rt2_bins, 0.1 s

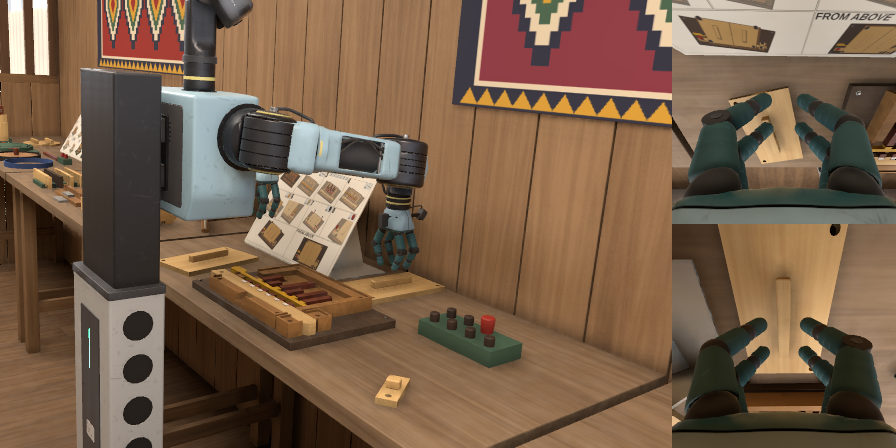R 544 -58 870, 0 0 -100, 0 -100 0, 33, tips 18 -25 131, 19 25 131, -19 25 131, -19 -25 132. L 383 298 935, 0 0 -100, -1 -100 0, 25, tips 19 21 131, 19 -21 131, -19 -20 131, -19 21 132. Base. Camera -548 -1253 1313, 59 78 -22, 80 -59 6

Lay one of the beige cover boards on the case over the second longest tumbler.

0 128 128 125 128 128 128 182 128 129 128 128 127 128 128 127 128 128 131 128 128 128 128 128 128 128 199 128 128 128 128 128 128 128 128 128 128 128 128 128 128 128
